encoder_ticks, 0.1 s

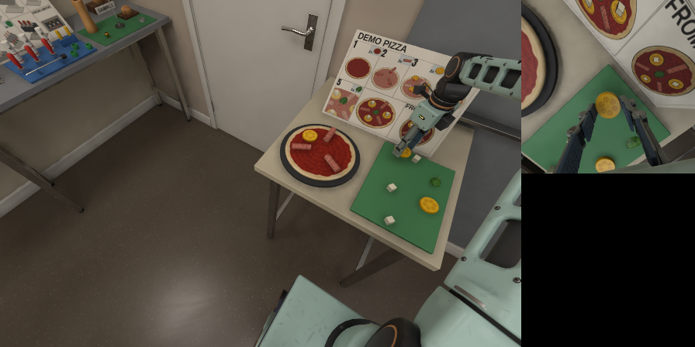R joints 11 60 33 64 -31 64 -41, 663 65 69, -1 0 -100, 89 -46 -1, 48. Torso joints 409. Base. Camera -22 175 673, 46 31 -83, 56 -83 0
2170,2735,2423,2775,1692,2778,1584,48,409,0,0,2048

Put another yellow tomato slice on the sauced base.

2170,2730,2425,2770,1695,2790,1581,48,409,0,0,2048
